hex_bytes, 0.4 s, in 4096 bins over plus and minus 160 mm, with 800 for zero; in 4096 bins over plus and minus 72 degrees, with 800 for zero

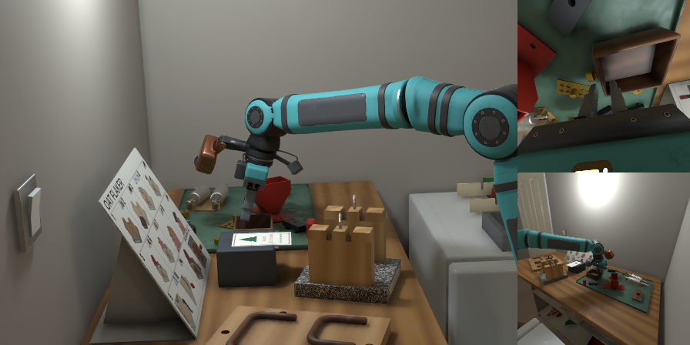R -55 564 1846, -27 96 0, -1 0 -100, 22. Base. Camera 616, -1 25 97, 100 5 0

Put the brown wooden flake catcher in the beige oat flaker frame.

80280280B800800800CD5800800800
